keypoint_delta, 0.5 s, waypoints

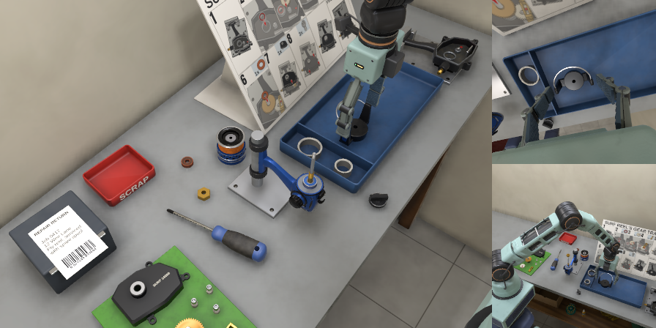R 214 687 674, 0 100 0, 64 0 77, 100. Base. Camera 746, -1 78 62, 100 2 0

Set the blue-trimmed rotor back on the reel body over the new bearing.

R500500500533500541465500459 B500500500
